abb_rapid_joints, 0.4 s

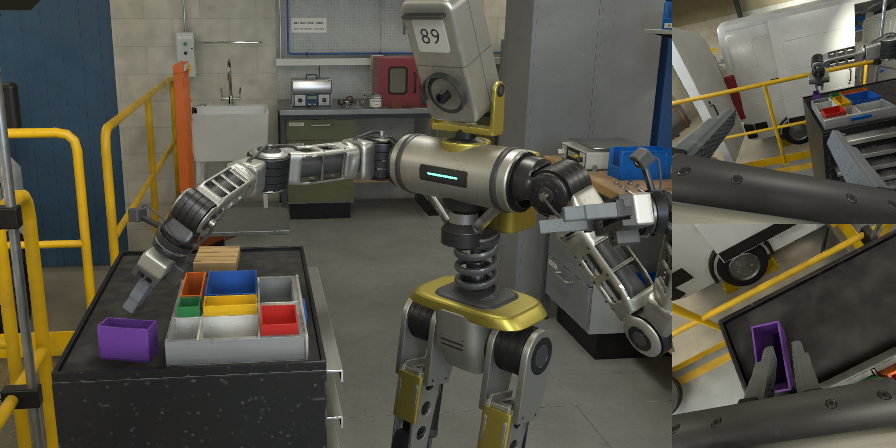R joints 92 11 -98 41 -118 83 86, 677 -236 95, 33 -46 -82, -81 -59 0, 20. L joints -7 37 70 128 118 -85 131, 300 361 286, 75 -66 -7, -63 -66 -41, 110. Torso joints 480. Base. Camera 1313 911 586, -68 -68 -27, -71 70 0
T_ROB_R: MoveAbsJ [92.1,11.5,-98.1,40.7,-117.5,83.1,86.0], vmax, fine, tool0;
T_ROB_R: g_MoveTo 19.8;
T_ROB_L: MoveAbsJ [-7.3,37.5,69.6,127.8,118.0,-84.9,130.6], vmax, fine, tool0;
T_ROB_L: g_MoveTo 110.0;
Set_torso [480.0];
Set_base [0.0,0.0,0.0];

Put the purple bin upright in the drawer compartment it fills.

T_ROB_R: MoveAbsJ [91.3,9.4,-98.2,36.3,-117.6,81.8,84.7], vmax, fine, tool0;
